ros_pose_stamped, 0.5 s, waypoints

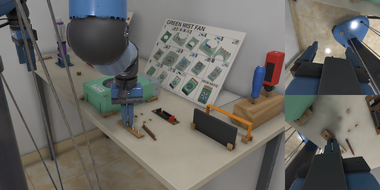R 260 -161 25, -1 -1 -100, 48 -88 0, 8. L 274 229 167, 0 0 -100, -52 -85 0, 94. Base. Camera -393 -468 451, 84 33 -42, 36 -93 0
right_pose: {position: {x: 0.2597, y: -0.1613, z: 0.0250}, orientation: {x: 0.969, y: 0.247, z: -0.004, w: 0.003}}
right_gripper: {position: 0.0078}
left_pose: {position: {x: 0.2741, y: 0.2289, z: 0.1672}, orientation: {x: 0.963, y: -0.270, z: 0.000, w: 0.001}}
left_gripper: {position: 0.0940}
base: {forward: 0.0000, left: 0.0000, turn_left: 0.000}

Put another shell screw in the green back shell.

right_pose: {position: {x: 0.2623, y: -0.1577, z: 0.0525}, orientation: {x: 0.969, y: 0.247, z: -0.003, w: 0.003}}
right_gripper: {position: 0.0000}
base: {forward: -0.0001, left: 0.0000, turn_left: 0.000}
